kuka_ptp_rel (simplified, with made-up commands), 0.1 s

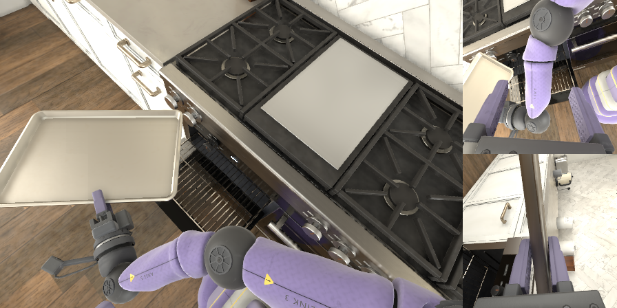R joints 67 -12 -115 46 -3 -79 -146, 511 23 536, 95 -28 -15, 12 -11 99, 18. L joints 50 46 -18 132 -74 84 -44, 270 54 740, 4 -81 -59, -87 26 -42, 68. Torso joints 461. Camera 266 -74 1020, 23 -34 -91, -72 -69 7

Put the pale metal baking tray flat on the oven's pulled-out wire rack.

R: PTP_REL {A1 -0.17, A2 0.06, A3 0.49, A4 0.02, A5 -0.62, A6 -0.10, A7 -0.18}
R: GRIP(0.0)
L: PTP_REL {A1 0.15, A2 0.16, A3 -0.22, A4 0.21, A5 -0.08, A6 -0.30, A7 0.04}
SET_torso({t1 -10.3})
